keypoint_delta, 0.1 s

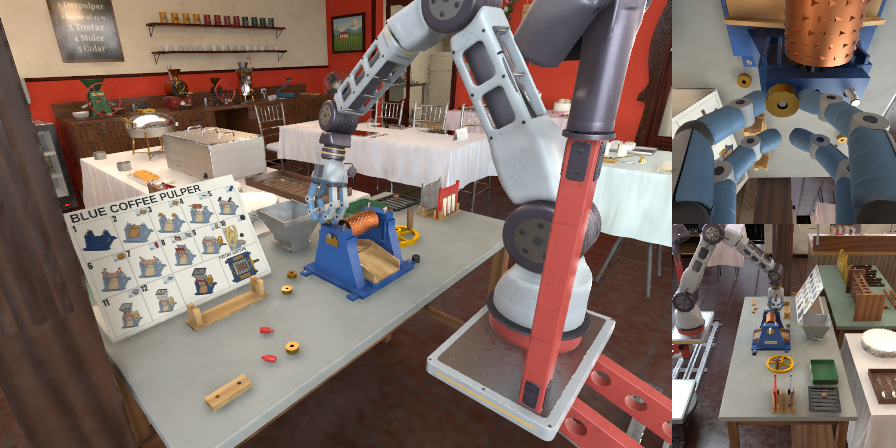R -44 369 943, -18 97 -19, 72 0 -70, 22, tips 18 -20 147, 18 18 147, -18 12 144, -18 -10 144. Base. Camera 550, -1 38 92, 100 3 0

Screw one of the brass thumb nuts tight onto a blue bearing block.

R500500500510499488491499509i500500500m500499500r500500500 B500500500
